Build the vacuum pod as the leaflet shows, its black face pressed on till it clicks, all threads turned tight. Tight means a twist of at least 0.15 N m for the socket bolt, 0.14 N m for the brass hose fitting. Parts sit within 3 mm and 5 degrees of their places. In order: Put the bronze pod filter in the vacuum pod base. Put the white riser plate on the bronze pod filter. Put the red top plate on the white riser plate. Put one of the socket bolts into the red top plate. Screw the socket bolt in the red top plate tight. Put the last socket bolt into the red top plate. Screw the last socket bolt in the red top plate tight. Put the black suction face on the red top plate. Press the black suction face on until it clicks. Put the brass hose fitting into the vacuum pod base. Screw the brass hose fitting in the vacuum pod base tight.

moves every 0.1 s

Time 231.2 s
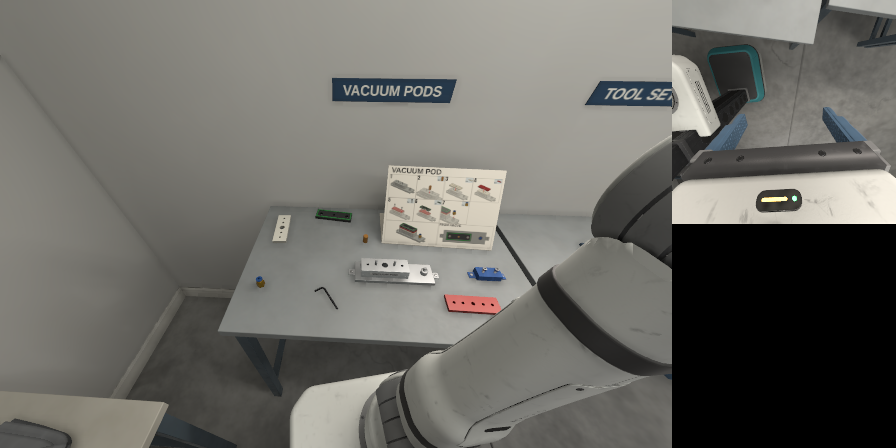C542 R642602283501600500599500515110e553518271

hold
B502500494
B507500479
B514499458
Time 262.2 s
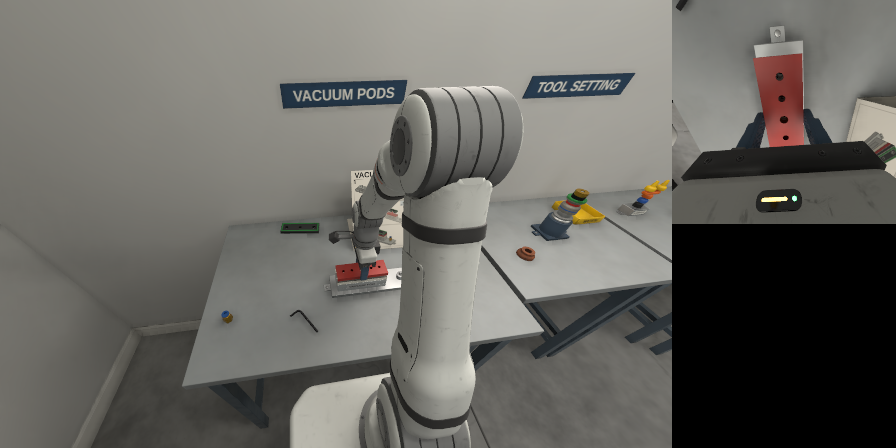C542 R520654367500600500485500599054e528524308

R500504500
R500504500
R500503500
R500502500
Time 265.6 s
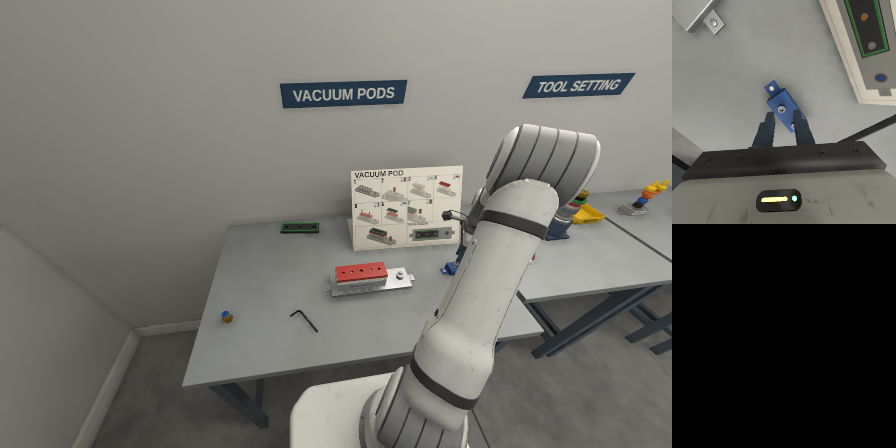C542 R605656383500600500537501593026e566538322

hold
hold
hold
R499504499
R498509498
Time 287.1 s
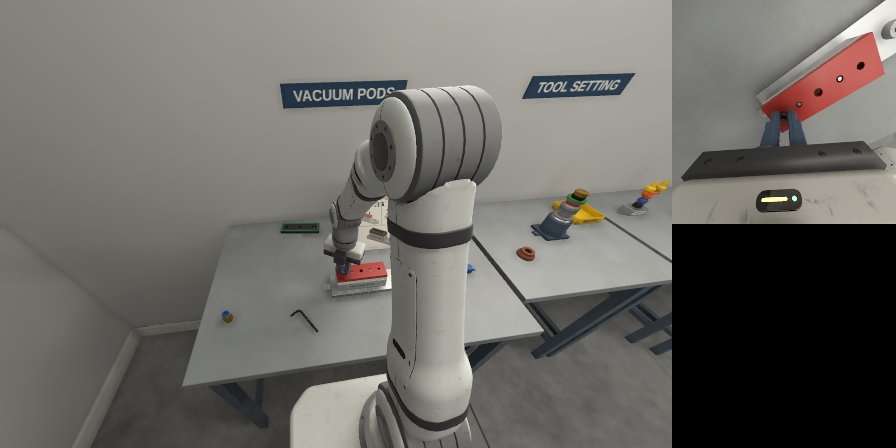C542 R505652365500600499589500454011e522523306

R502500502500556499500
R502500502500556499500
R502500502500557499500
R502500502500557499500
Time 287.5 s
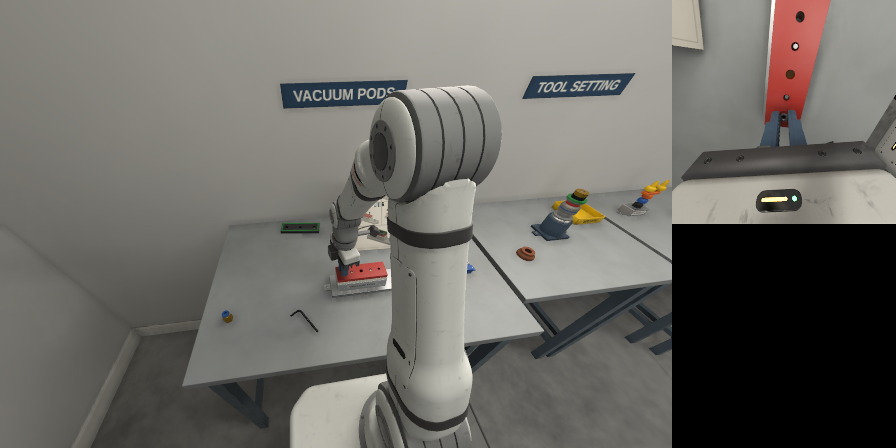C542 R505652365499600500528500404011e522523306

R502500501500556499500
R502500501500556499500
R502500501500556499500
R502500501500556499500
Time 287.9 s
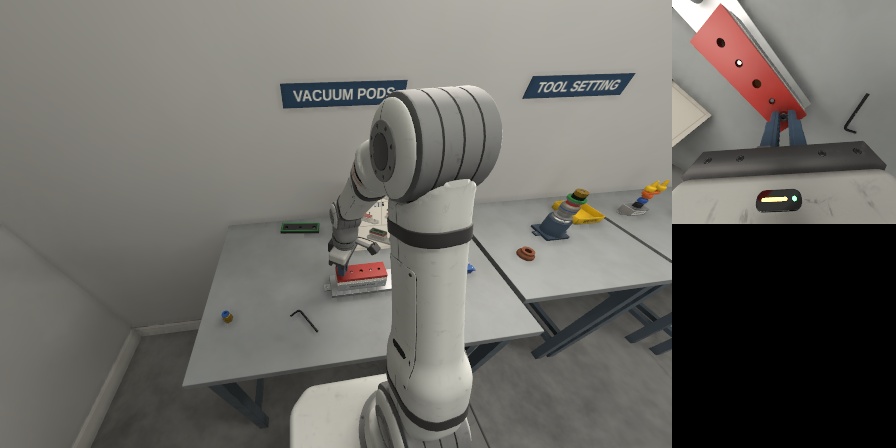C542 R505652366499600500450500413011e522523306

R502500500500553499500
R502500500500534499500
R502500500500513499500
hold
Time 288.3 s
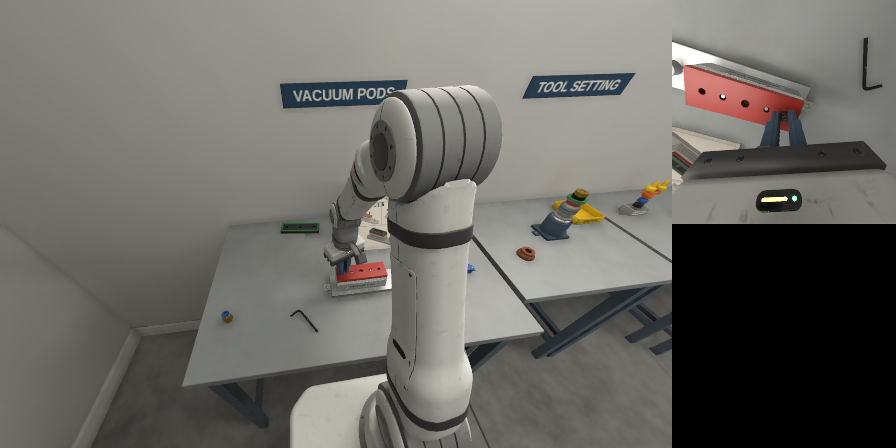C542 R505652366499600500414500448011e522523306

R502500500500500499500
hold
hold
R500500500500500500500
hold
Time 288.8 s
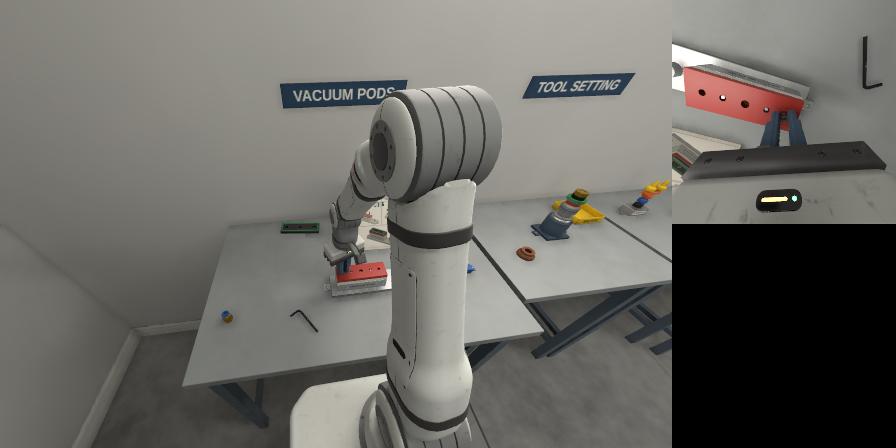C542 R505652366499600500414500449011e522523306

hold
hold
R501500500500499500510
R502500500500494499508
R502500500500476499500
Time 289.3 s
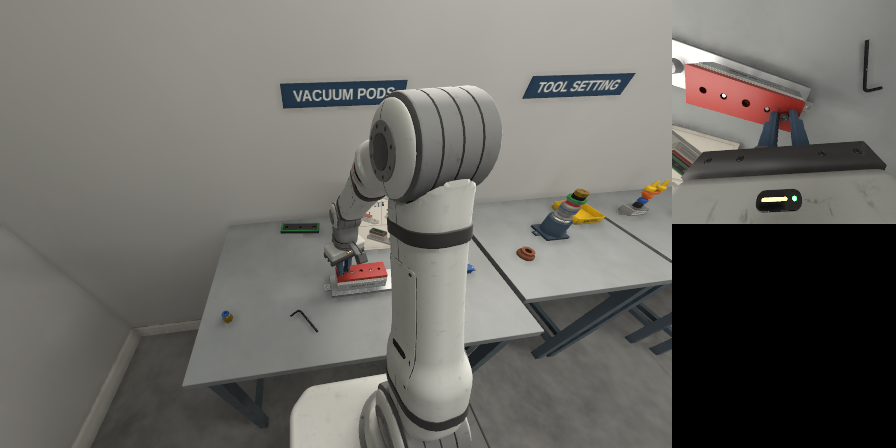C542 R506652366500600500416500446015e522523306

R501500500500457500500
R499500500500446500500
R500499500500444500500
R500499500500444500500
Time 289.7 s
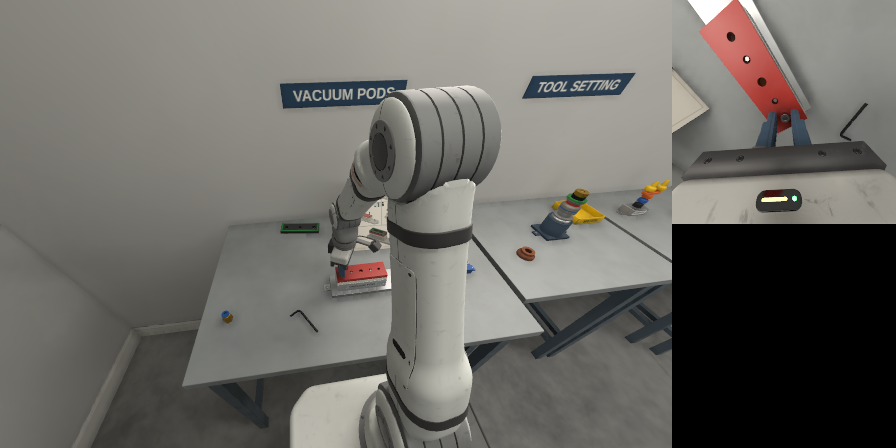C542 R506652366500600500479500402019e522523306

R500500500500444501500
R500500499500443500500
R500500500500443500500
R500499500500444500500
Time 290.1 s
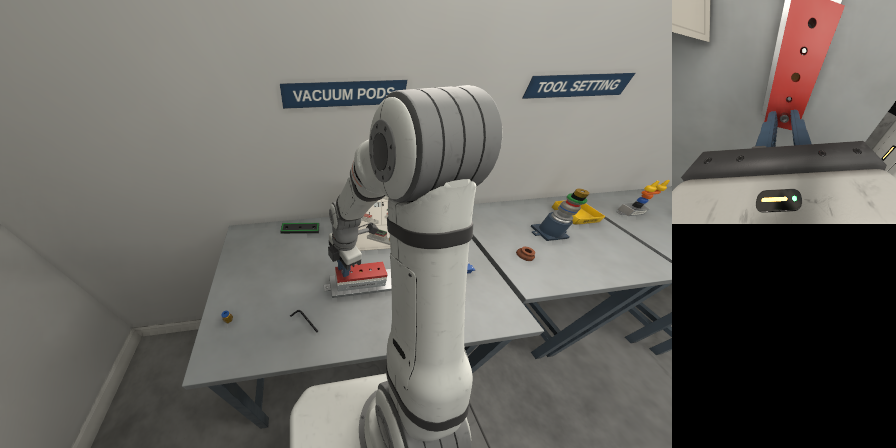C542 R506652366500600500548500412019e522523306

R500500500500444500500
R500500500500444500500
R500500500500443500500
R500499500500443500500
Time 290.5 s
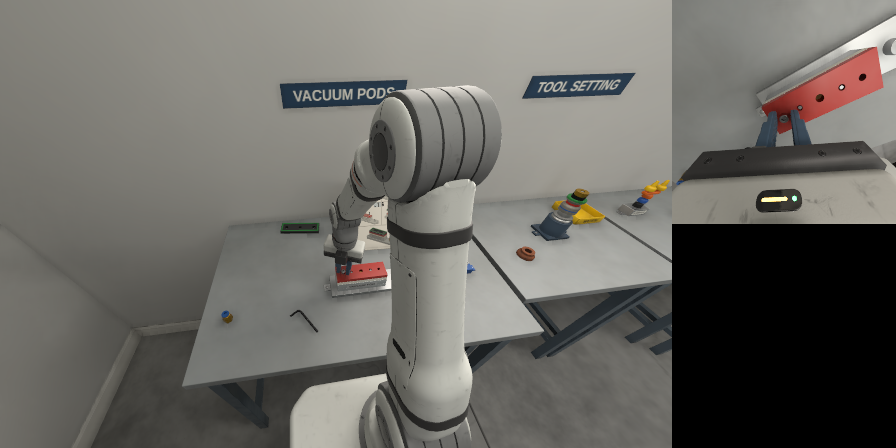C542 R506652366500600500599500483019e522523306

R500499500500444500500
R500500499500444500500
R500500500500444500500
R500500500500444500500
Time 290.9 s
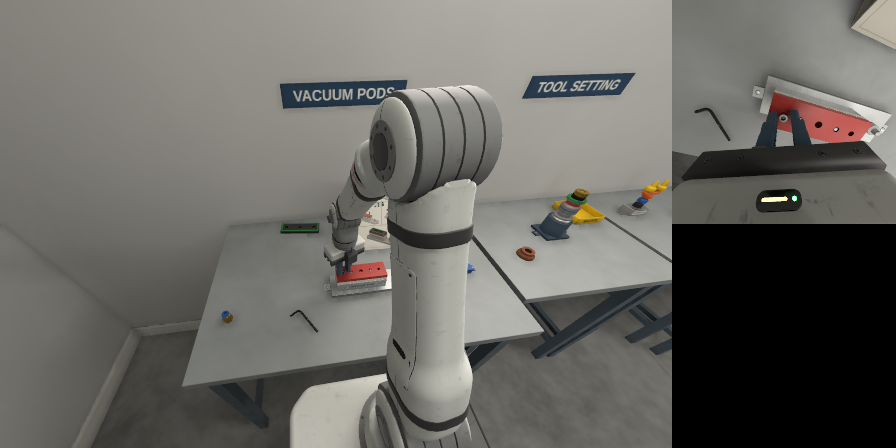C542 R506652366500600500581500559019e522523306

R500500500500443500500
R500500500500443500500
R500499500500444500500
R500499500500444500500
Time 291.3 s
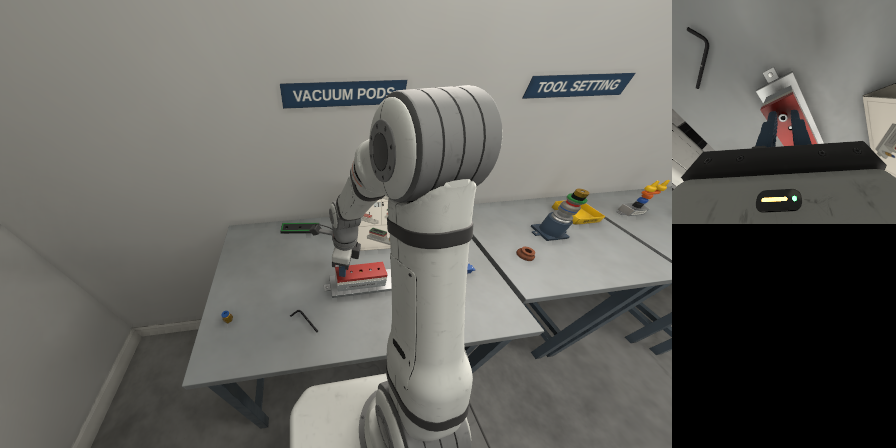C542 R506652366500600500513500599019e522523306

R500500500500444500500
R500500500500443500500
R500500500500443500500
R500499500500444500500
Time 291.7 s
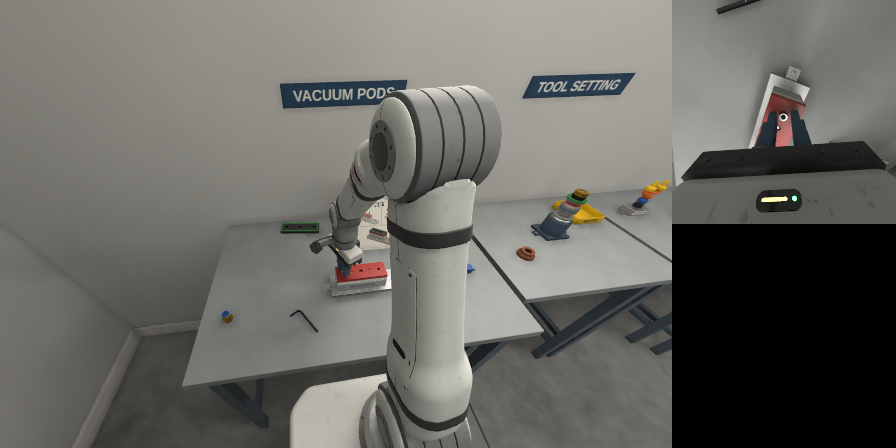C542 R506652366500600500437500578019e522523306

R500499500500448500481
R500500500500465501500
R500500499500489501500
R501500499500520500500
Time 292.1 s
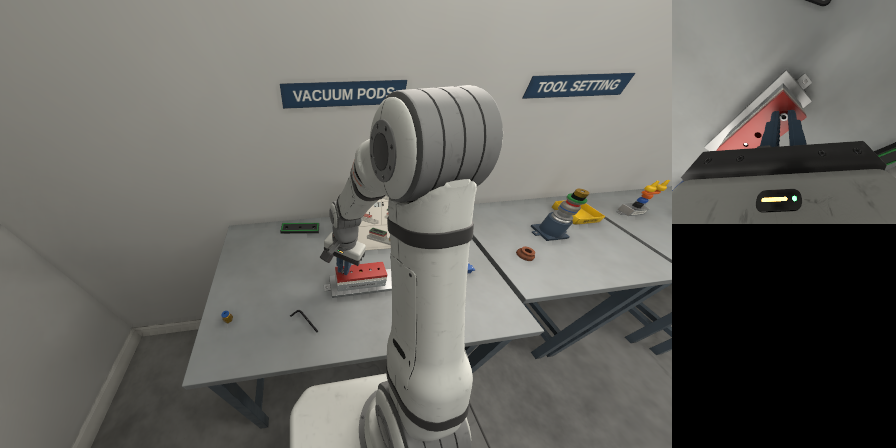C542 R506652366500600500413500550011e522523306

R500500500500543499500
R500500500500554499500
R500500500500556500500
R500500500500557500500
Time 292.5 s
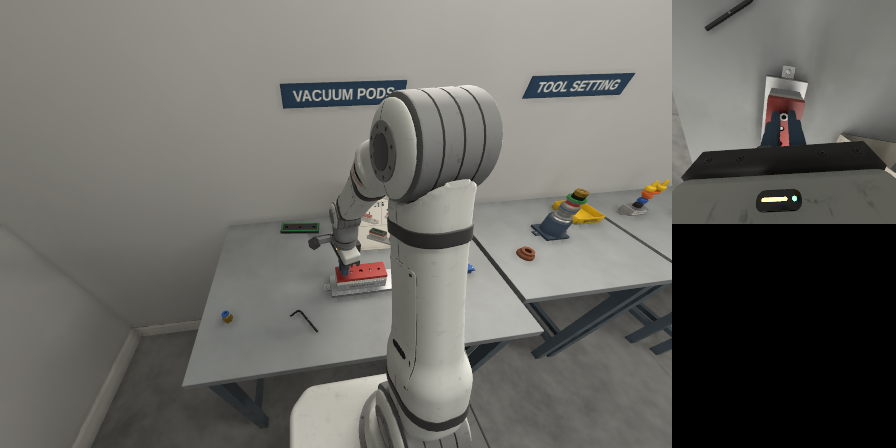C542 R506652365500600500471500596010e522523306

R500500500500557500500
R500500501500557500500
R500500501500556500500
R500500501500556500500
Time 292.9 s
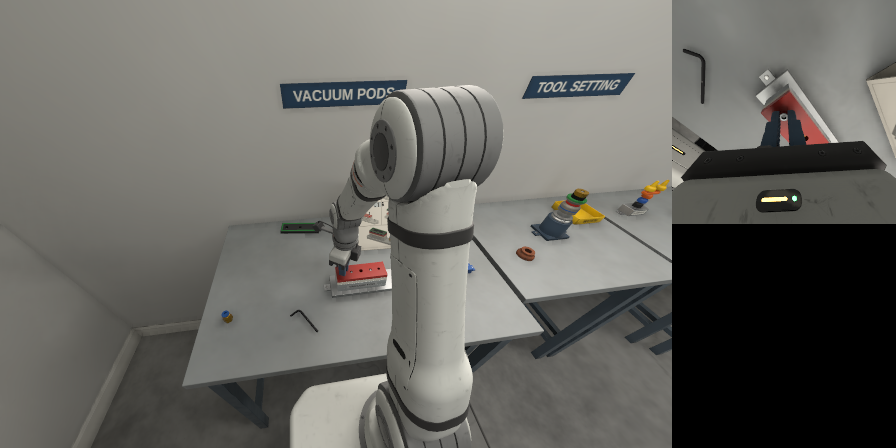C542 R506652365500600500550500587010e522523306

R500500501500557500500
R500500502500557500500
R500500502500557500500
R500500502500557500500
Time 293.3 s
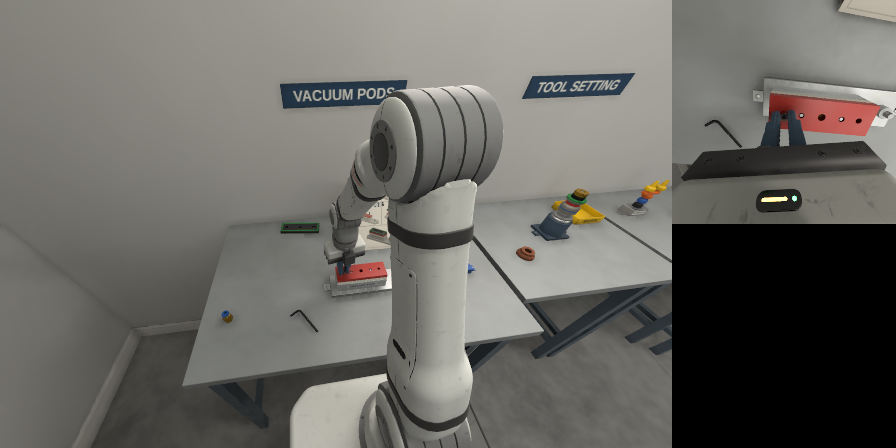C542 R506652365500600500597500523010e522523306

R500500502500556500500
R501500502500556499500
R501500502500557499500
R501500502500557500500
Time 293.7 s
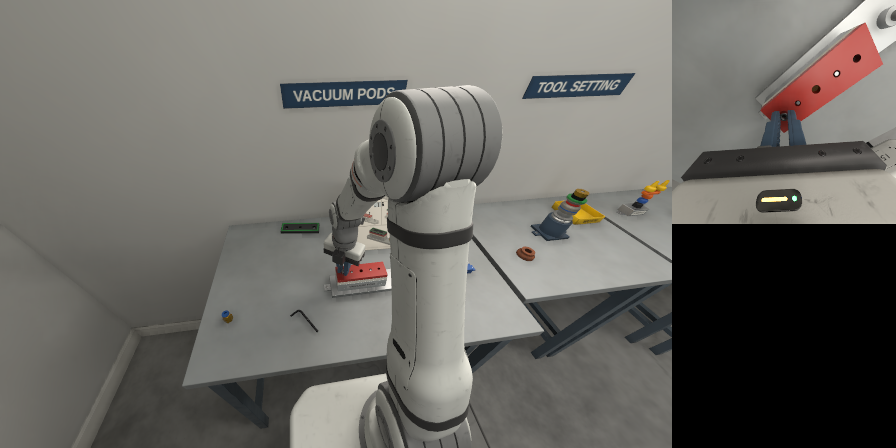C542 R505652365500600500584500446010e522523306

R501500502500556500500
R502500502500556499500
R502500502500557499500
R502500502500557499500
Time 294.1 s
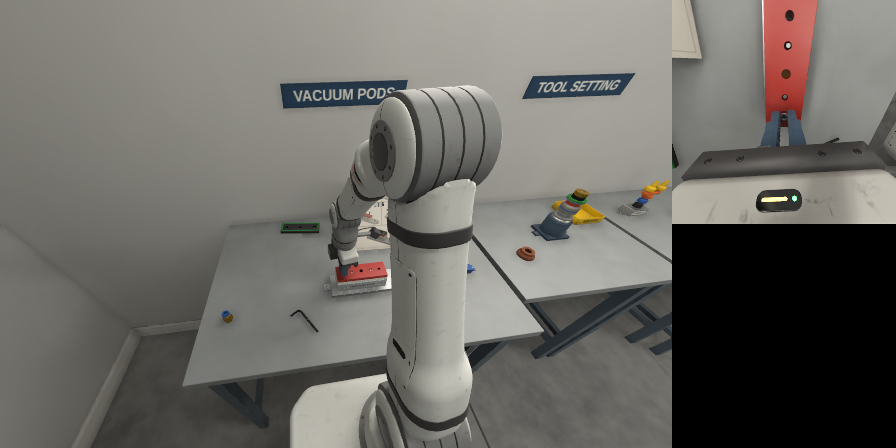C542 R505652365499600500519500402010e522523306

R502500501500557499500
R502500501500556499500
R502500501500556499500
R502500501500557499500
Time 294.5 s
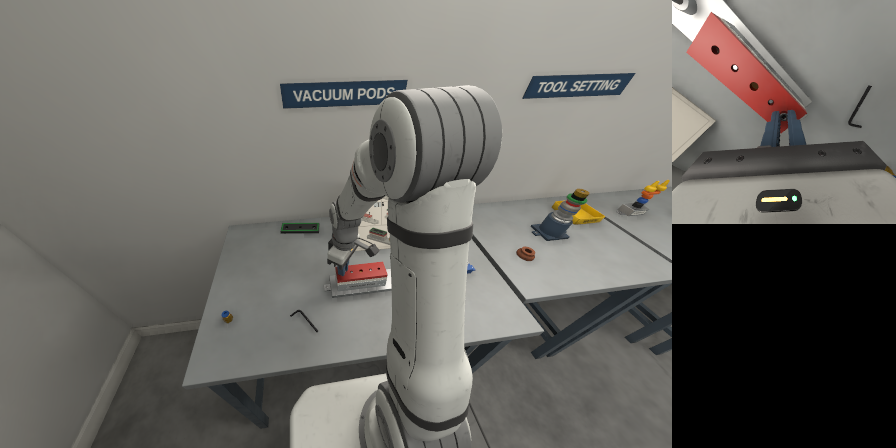C542 R505652366499600500451500413010e522523306

R502500500500553499500
R502500500500534499500
hold
hold
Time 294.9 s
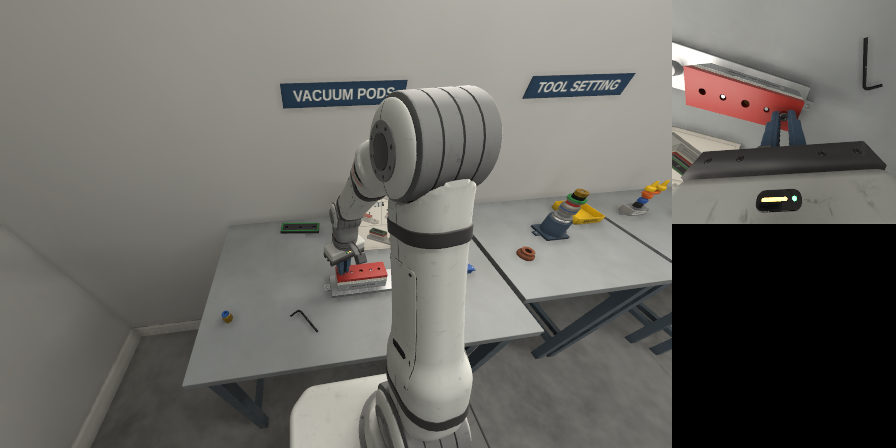C542 R505652366499600500415500448010e522523306

R502500500500500499500
hold
hold
R500500500500500500500
hold
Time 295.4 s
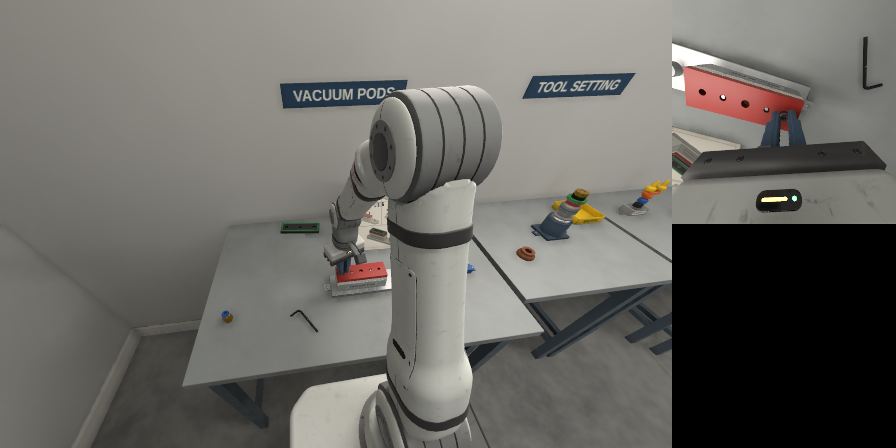C542 R505652366499600500414500449010e522523306

hold
hold
R501500500500499500510
R501500500500494500509
R501500500500476500500
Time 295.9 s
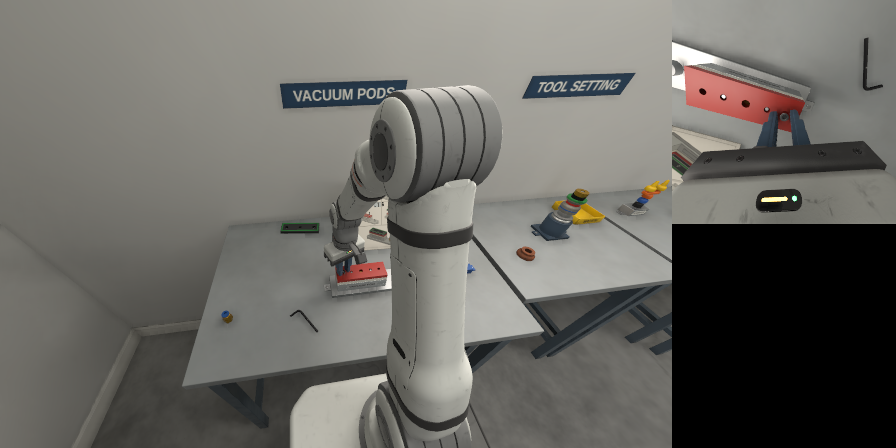C542 R505652366499600500416500446019e522523306

R501500500500457500500
R500500500500446500500
R500500500500444500500
R500499500500444500500
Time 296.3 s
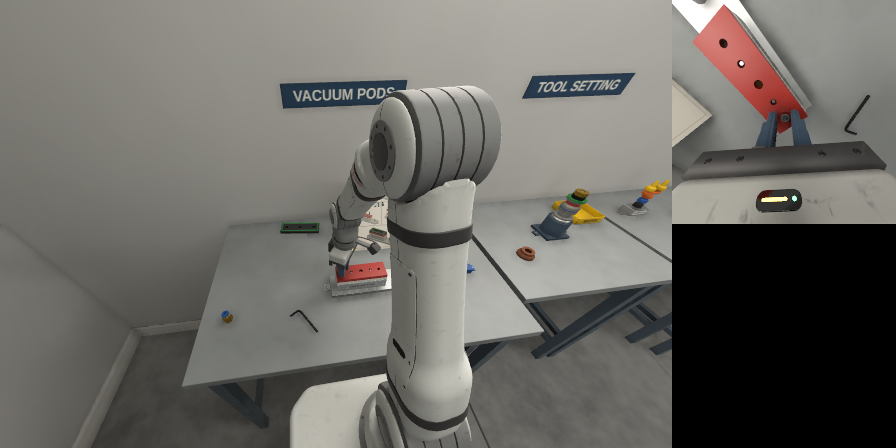C542 R506652366500600500469500405019e522524306

R500499500500444500500
R500499500500444500500
R500500499500444500500
R500500500500444500500
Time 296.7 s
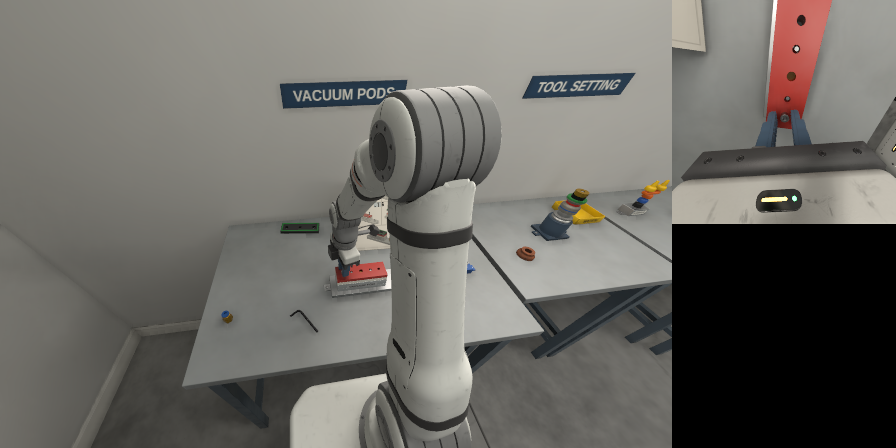C542 R506652366500600500547500412019e522523306

R500500500500444501500
R500500500500444501500
R500500500500444500500
R500499500500444500500
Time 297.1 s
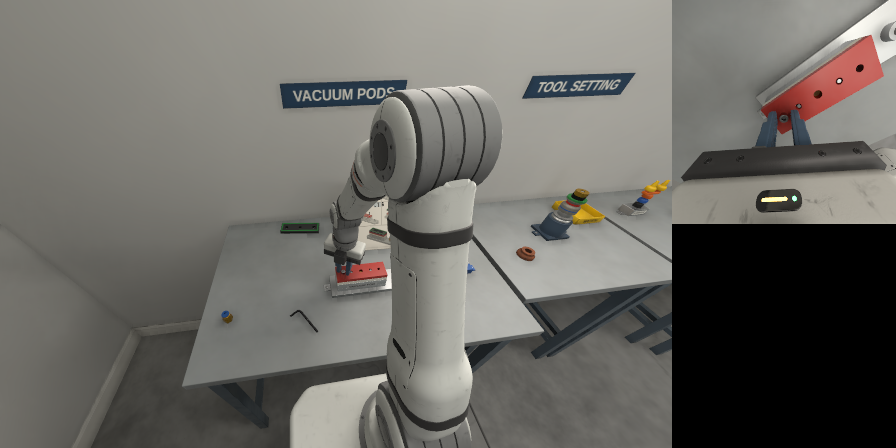C542 R506652366500600500596500472019e522523306

R500499500500444500500
R500500500500444500500
R500500499500444500500
R500500500500444500500
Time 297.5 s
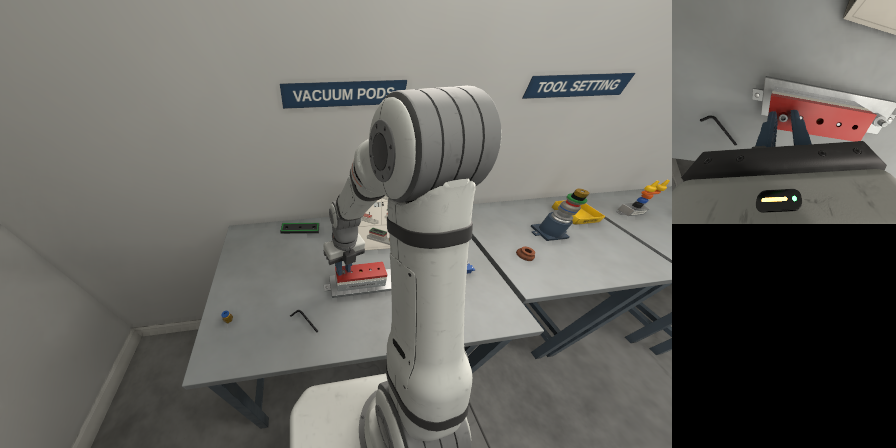C542 R506652366500600500587500550019e522523306

R500500500500444500500
R500500500500444500500
R500499500500444501500
R500499500500444501500
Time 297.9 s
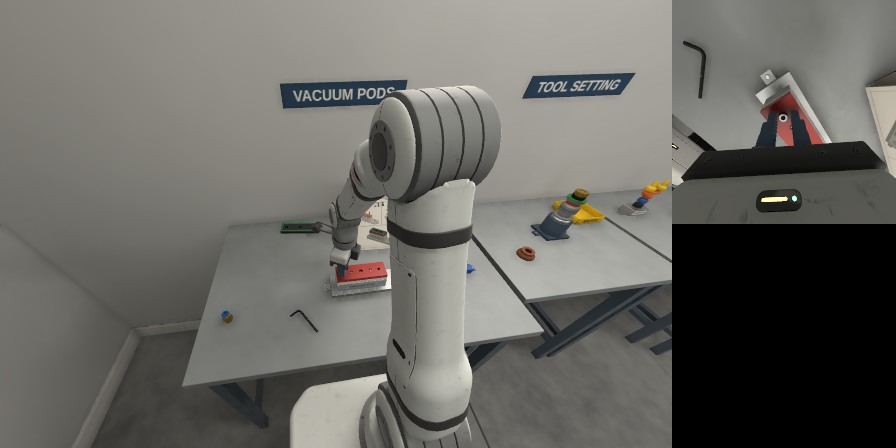C542 R506652366500600500524500597019e522523306

R500500500500444500500
R500500500500444500500
R500500500500444500500
R501499500500444501500
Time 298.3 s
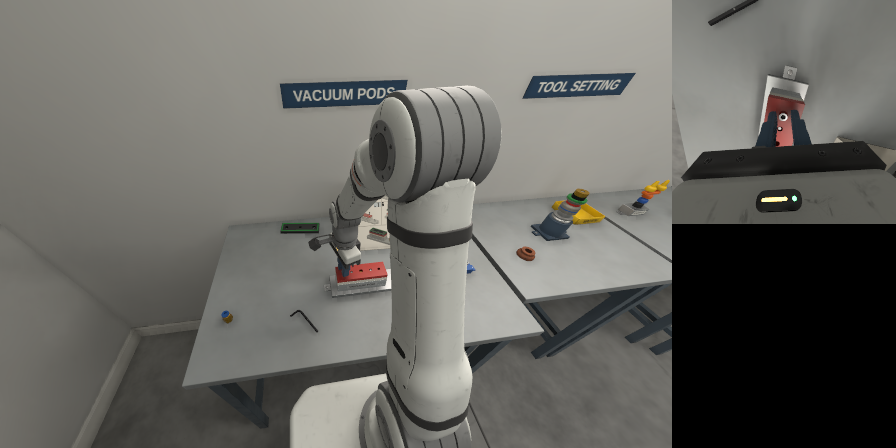C542 R506652366500600500447500585019e522524306

R500500500500447501481
R500500500501465500500
R500500500501489500500
R500499499500519500500
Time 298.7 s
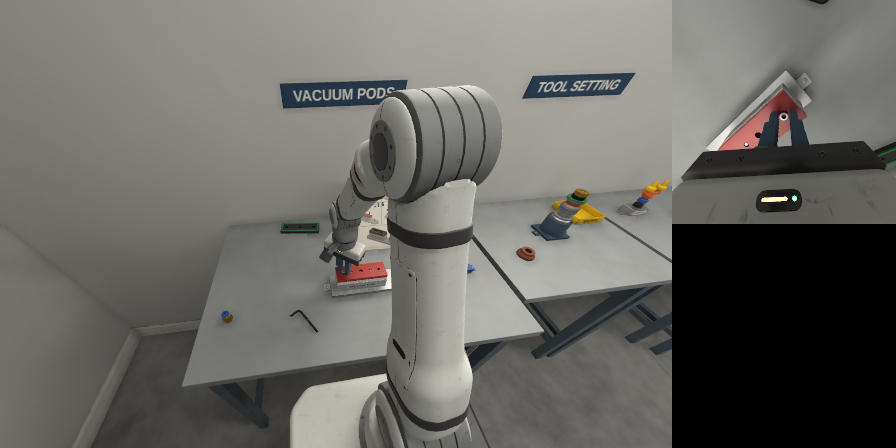C542 R506652366500600500413500550011e522523306

R500500500500542500500
R500500500500553500500
R500500500500555500500
R500500500500555500500
